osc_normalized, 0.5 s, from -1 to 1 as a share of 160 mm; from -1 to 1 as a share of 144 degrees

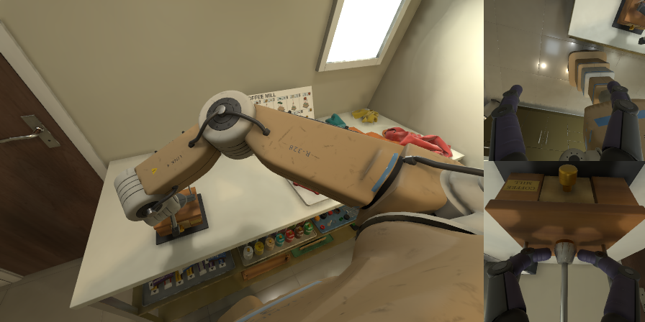R 501 -66 91, 59 -16 -79, 27 96 0, 35, tips 0 -26 130, 0 26 131. L 317 300 437, 0 0 -100, 0 -100 0, 126, tips 0 75 146, 0 -74 147. Base. Head -36 42. Camera 88 -47 595, 60 -44 -67, -58 -81 0

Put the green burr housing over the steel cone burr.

[-0.254, 0.074, 0.149, 0.000, 0.000, 0.000, 0.44, 0.000, 0.000, 0.000, 0.000, 0.000, 0.000, 0.000, 0.000, 0.000, 0.000, 0.000, 0.000, -1.00, 0.000, 0.000, 0.000, 0.000, 0.000, 0.000, 0.000, 0.000, 0.000, 0.000, 0.000]
